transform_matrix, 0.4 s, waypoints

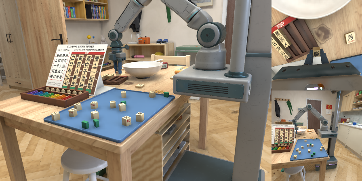R 613 22 86, 0 -1 -100, -99 17 0, 23. Base. Camera -159 1058 334, 51 -81 -28, -85 -52 -5
matrix: -0.171 -0.985 0.001 0.613 -0.985 0.171 -0.006 0.022 0.005 -0.002 -1.000 0.086; gripper: 0.023
base: 0.000 0.000 0.000

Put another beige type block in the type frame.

matrix: 0.158 -0.987 0.009 0.711 -0.987 -0.158 -0.005 0.002 0.006 -0.008 -1.000 0.078; gripper: 0.013
